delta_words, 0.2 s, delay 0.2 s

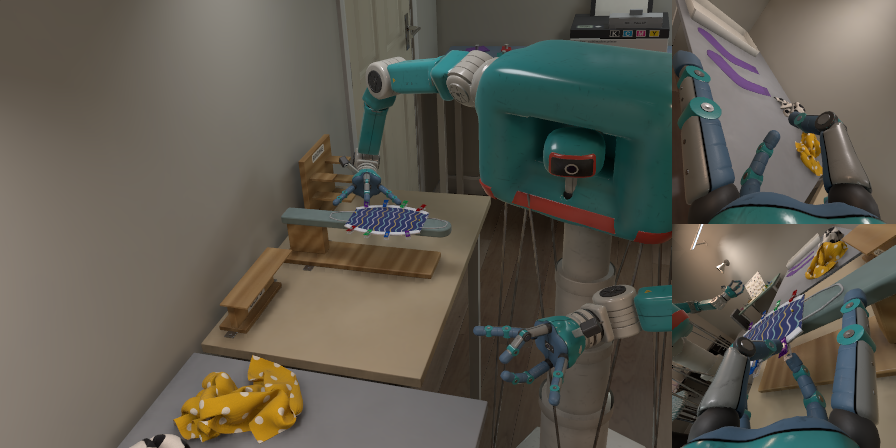R -6 859 1687, -4 12 -99, -8 99 12, 10, tips 0 -11 121, 81 0 120, 0 12 122, -81 0 120. L 187 743 871, -91 9 -41, -9 -100 -3, 18, tips 0 16 123, 95 0 110, 0 -16 123, -96 0 109. Base. Camera 988, -5 48 88, 99 10 0

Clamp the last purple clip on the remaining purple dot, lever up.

R right 1 away 2 open 18t500492501i514500489m500509501r486500490 L open 1t500500500i502500498m500500500r500500500
